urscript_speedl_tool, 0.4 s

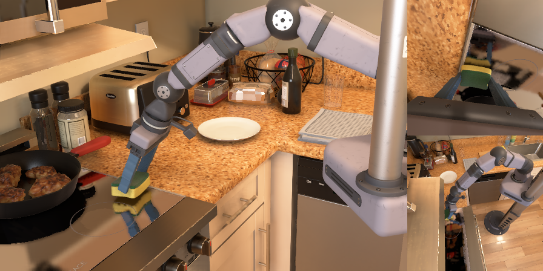R -199 576 1141, -40 90 16, -37 0 -93, 79. Camera 622, -2 38 93, 100 4 0

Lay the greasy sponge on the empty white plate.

speedl(in_tool([0.002, -0.029, -0.013, 0.00, 0.00, 0.00]), a=5)
rq_move(100)
